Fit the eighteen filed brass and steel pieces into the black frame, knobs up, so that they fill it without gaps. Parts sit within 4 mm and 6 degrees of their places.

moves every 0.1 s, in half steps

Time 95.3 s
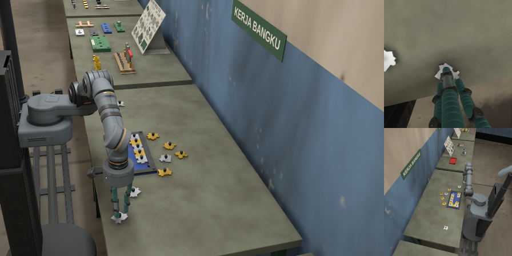C531 R456758533500600500574500433029e432662582

R499510502
R497518503499502498493
R497522503
R498520501500500500472
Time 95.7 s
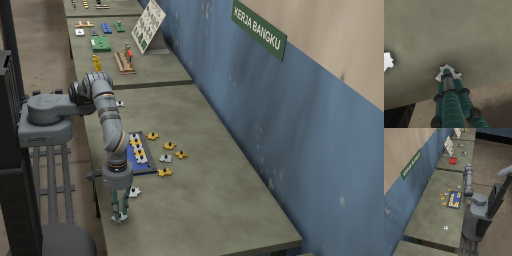C531 R456761533500600500573500432022e432663582

R500512500
R502504499
hold
hold
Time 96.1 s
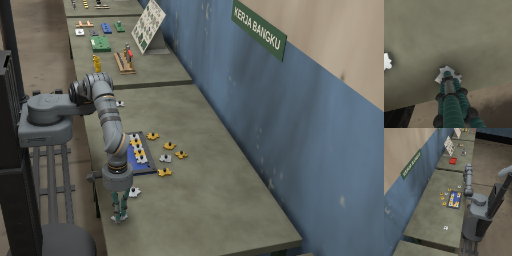C531 R456763533500600500573500432012e432664581

hold
R500498500
R500488500
R501472502
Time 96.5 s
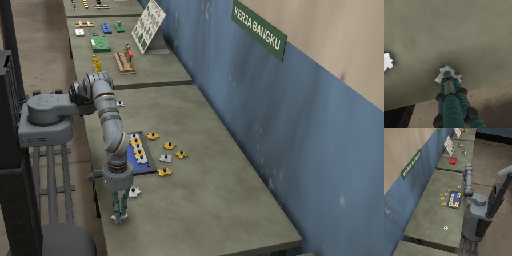C531 R456762533500600500573500432012e432663582

R499454513500508500500
R496444530500518500500
R494458558500530500500
R491478586501540502500e487472577
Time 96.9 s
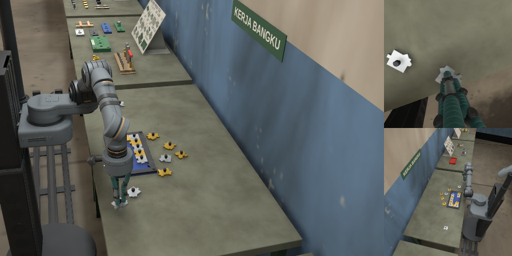C531 R455752540501600500564499423012e430656589

R489492607501552502500
R490498615501560502500
R489500620502566501500
R489498620503570503500
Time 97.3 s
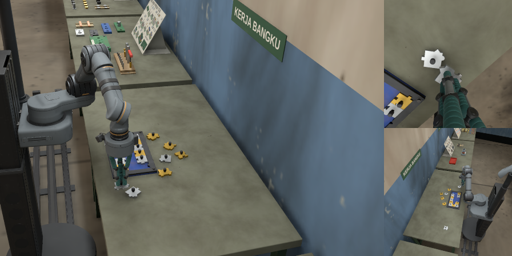C531 R453752568501600499519499402012e425649609

R489498620503574503500
R489498620501574502500
R488498616501574502500
R490498615502576501500
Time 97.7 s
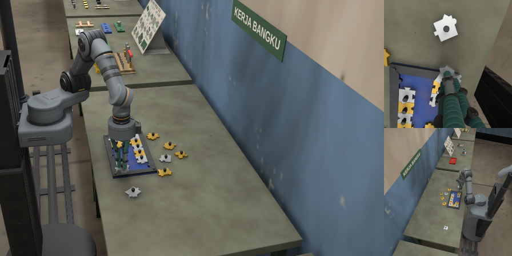C531 R450751594500600499463499407012e419643628

R490500615502576501500
R490500617501574502500
R489498620501572502500
R489498620502572499500
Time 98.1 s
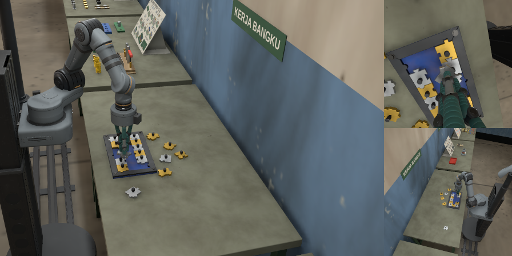C531 R448751620500600499420500440012e413638643

R490498617502566499500e464490564
R489500613501560502500e467498559
R490502601501550502500e477496550
R493504583500538500500
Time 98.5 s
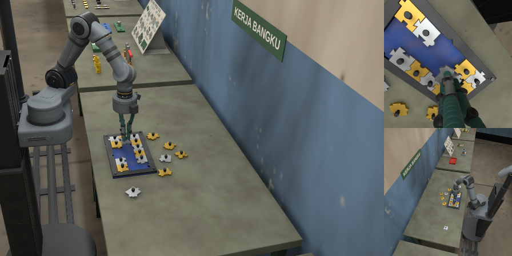C531 R446752643500600499403500477012e406637657

R497510555502526499500
R497512532502516499500
R498508513502508499500
R501502504
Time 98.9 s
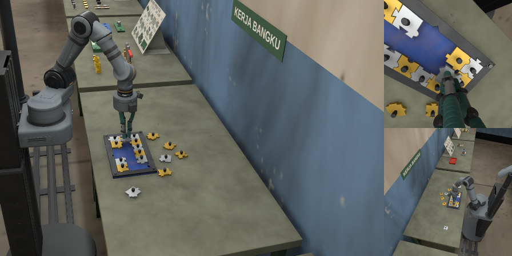C531 R445754649500600500401500488012e406637660

hold
hold
R501504502
R503510503
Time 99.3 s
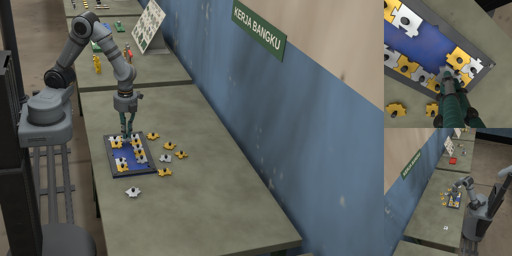C531 R446754650500600500401500488012e406637660

R502516501
R502520499
R500520500
R500516500
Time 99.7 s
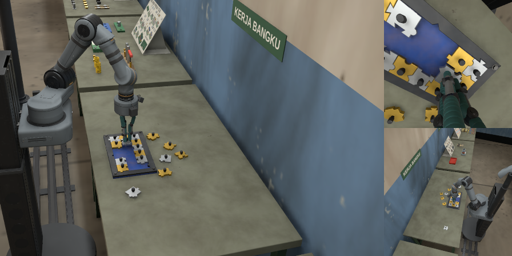C531 R446759650500600500401500488012e409639659

R500516500
R502516499
R502510499
R502502499
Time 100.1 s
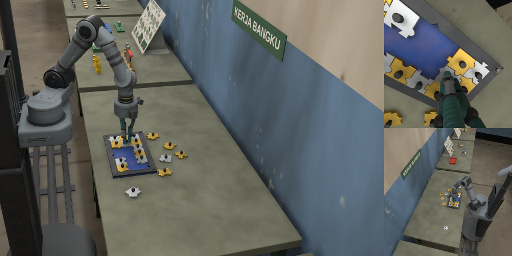C531 R446761650500600500401500488012e411641659

hold
hold
R502502499500502500517
hold
R502502499500500500500
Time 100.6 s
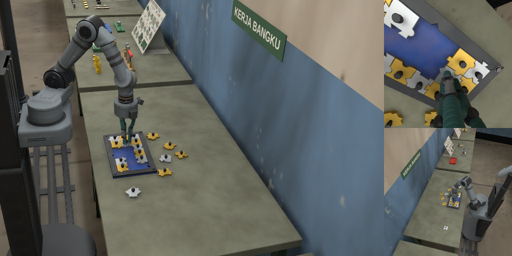C531 R446762650500600500401500488016e411641659

hold
hold
hold
R500494500
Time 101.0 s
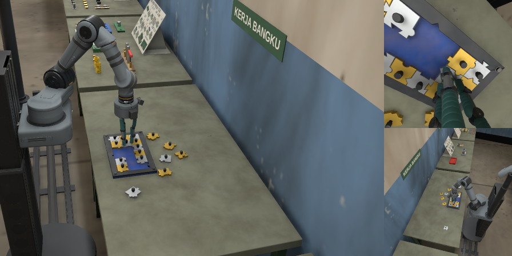C531 R446762650500600500401500488029e411641659

R500484500
R509474508500494500500
R524470518500484500500
R544476531500472500500
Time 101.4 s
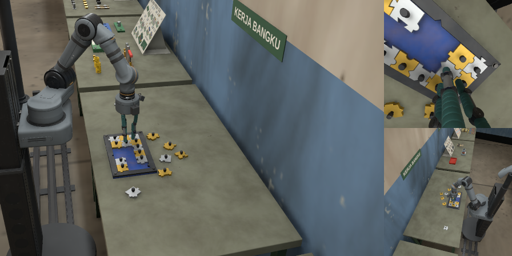C531 R448757652500600500402500483029e409639661

R560486543500460500500
R569496551501450502500
R573500552502444499500
R570504548502448499500
